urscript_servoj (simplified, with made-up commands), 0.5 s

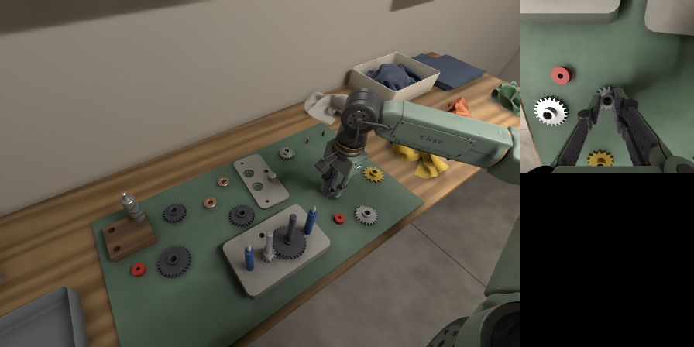R joints 85 99 -81 118 -78 94 -55, 610 -177 880, 0 0 -100, 100 -2 0, 22. Torso joints 618. Base. Camera 369 227 1421, 54 -37 -75, -55 -83 1
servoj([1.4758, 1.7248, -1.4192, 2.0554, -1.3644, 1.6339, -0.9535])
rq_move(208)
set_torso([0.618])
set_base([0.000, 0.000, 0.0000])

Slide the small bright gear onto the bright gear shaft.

servoj([1.4409, 1.8187, -1.2717, 2.0459, -1.2090, 1.7119, -0.9083])
rq_move(230)
set_base([0.000, 0.000, -0.0002])
